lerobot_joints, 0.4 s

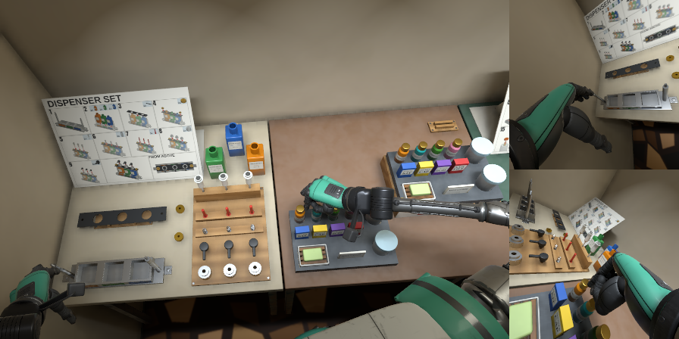R joints 76 95 -93 134 42 -21 46, 433 -243 123, 26 21 -94, 88 34 32, 0, tips 21 44 80, 18 46 124, 6 43 74, -10 40 66, -22 39 60. L joints 76 76 -58 106 71 -70 29, 533 357 241, 1 0 -100, -100 0 -1, 96, tips 15 12 123, 21 -106 124, 4 -106 125, -13 -107 122, -28 -104 102. Torso joints 271. Base. Camera 133 65 1056, 44 -24 -87, -55 -83 -6
{"right_j1.pos": 76.0, "right_j2.pos": 95.3, "right_j3.pos": -92.5, "right_j4.pos": 133.7, "right_j5.pos": 42.2, "right_j6.pos": -20.8, "right_j7.pos": 46.2, "right_grip.pos": 0, "right_thumb_x.pos": 20.7, "right_thumb_y.pos": 43.9, "right_thumb_z.pos": 80.4, "right_index_x.pos": 17.7, "right_index_y.pos": 46.2, "right_index_z.pos": 124.0, "right_middle_x.pos": 6.5, "right_middle_y.pos": 43.4, "right_middle_z.pos": 74.4, "right_ring_x.pos": -9.9, "right_ring_y.pos": 40.2, "right_ring_z.pos": 66.0, "right_little_x.pos": -22.3, "right_little_y.pos": 38.7, "right_little_z.pos": 59.7, "left_j1.pos": 75.8, "left_j2.pos": 76.0, "left_j3.pos": -57.9, "left_j4.pos": 105.9, "left_j5.pos": 71.2, "left_j6.pos": -70.5, "left_j7.pos": 29.4, "left_grip.pos": 100, "left_thumb_x.pos": 15.1, "left_thumb_y.pos": 12.0, "left_thumb_z.pos": 123.1, "left_index_x.pos": 21.1, "left_index_y.pos": -105.7, "left_index_z.pos": 124.2, "left_middle_x.pos": 4.0, "left_middle_y.pos": -106.2, "left_middle_z.pos": 125.3, "left_ring_x.pos": -12.5, "left_ring_y.pos": -106.9, "left_ring_z.pos": 121.5, "left_little_x.pos": -28.1, "left_little_y.pos": -104.4, "left_little_z.pos": 102.2, "t1.pos": 270.7, "forward.pos": 0.0, "left.pos": 0.0, "turn_left.pos": 0.0}

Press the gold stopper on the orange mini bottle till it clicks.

{"right_j1.pos": 76.2, "right_j2.pos": 92.2, "right_j3.pos": -92.6, "right_j4.pos": 133.2, "right_j5.pos": 38.1, "right_j6.pos": -22.8, "right_j7.pos": 50.8, "right_grip.pos": 0, "right_thumb_x.pos": 20.7, "right_thumb_y.pos": 44.2, "right_thumb_z.pos": 80.6, "right_index_x.pos": 17.2, "right_index_y.pos": 48.4, "right_index_z.pos": 124.4, "right_middle_x.pos": 6.0, "right_middle_y.pos": 43.5, "right_middle_z.pos": 75.2, "right_ring_x.pos": -10.0, "right_ring_y.pos": 40.2, "right_ring_z.pos": 66.5, "right_little_x.pos": -22.0, "right_little_y.pos": 39.0, "right_little_z.pos": 60.4, "left_j1.pos": 75.7, "left_j2.pos": 76.0, "left_j3.pos": -57.9, "left_j4.pos": 105.8, "left_j5.pos": 71.2, "left_j6.pos": -70.4, "left_j7.pos": 29.3, "left_grip.pos": 100, "left_thumb_x.pos": 15.1, "left_thumb_y.pos": 12.0, "left_thumb_z.pos": 123.1, "left_index_x.pos": 21.1, "left_index_y.pos": -105.7, "left_index_z.pos": 124.2, "left_middle_x.pos": 4.0, "left_middle_y.pos": -106.2, "left_middle_z.pos": 125.3, "left_ring_x.pos": -12.5, "left_ring_y.pos": -106.9, "left_ring_z.pos": 121.5, "left_little_x.pos": -28.1, "left_little_y.pos": -104.4, "left_little_z.pos": 102.2, "t1.pos": 270.8, "forward.pos": 0.1, "left.pos": 0.0, "turn_left.pos": 0.0}
